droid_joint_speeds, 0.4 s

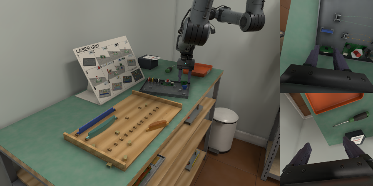R joints -9 -6 41 109 -55 -66 15, 397 -401 203, 48 -1 -88, 1 100 0, 94. L joints 6 4 -57 75 -25 -74 14, 261 -45 43, 0 1 -100, 91 41 0, 43. Torso joints 728. Base. Camera -256 975 499, 58 -69 -44, -76 -64 0

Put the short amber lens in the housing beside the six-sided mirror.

[0.00, 0.00, 0.00, 0.00, 0.00, 0.00, 0.00, 0.00, -0.23, 0.23, 0.24, 0.50, -0.25, -0.19, -0.10, 0.71, 0.000, 0.000, 0.000, 0.000]
